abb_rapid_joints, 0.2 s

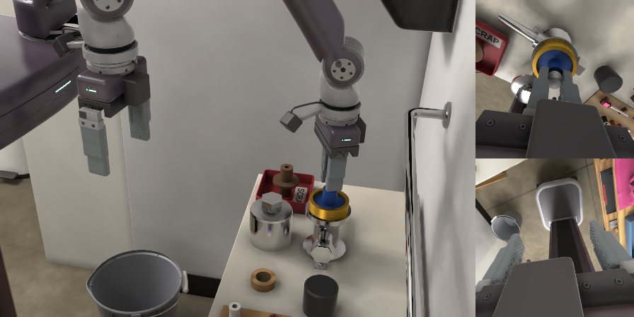R joints -42 11 25 118 0 26 42, 287 13 318, 0 0 -100, 0 -100 0, 94. L joints 13 55 26 65 0 34 20, 523 299 156, 0 0 -100, 55 -83 0, 19. Torso joints 881. Camera 731 -605 758, -34 78 -52, 92 40 1
T_ROB_R: MoveAbsJ [-41.7,10.8,24.8,118.0,-0.1,26.4,41.8], vmax, fine, tool0;
T_ROB_R: g_MoveTo 94.0;
T_ROB_L: MoveAbsJ [13.4,55.0,25.8,65.1,0.3,33.7,20.0], vmax, fine, tool0;
T_ROB_L: g_MoveTo 18.8;
Set_torso [880.9];

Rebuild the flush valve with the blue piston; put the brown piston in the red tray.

T_ROB_L: MoveAbsJ [13.3,55.7,26.0,64.8,0.3,33.0,20.1], vmax, fine, tool0;
T_ROB_L: g_MoveTo 16.2;
